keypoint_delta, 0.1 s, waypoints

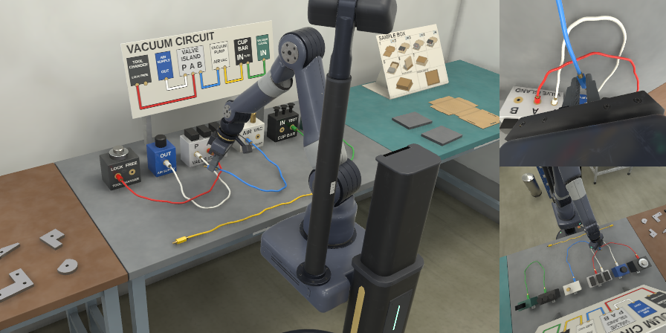R -87 911 1508, -33 94 10, -31 -1 -95, 14. Base. Camera 1867, 2 52 86, 100 -4 0

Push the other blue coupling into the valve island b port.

R521505581524501516517501553
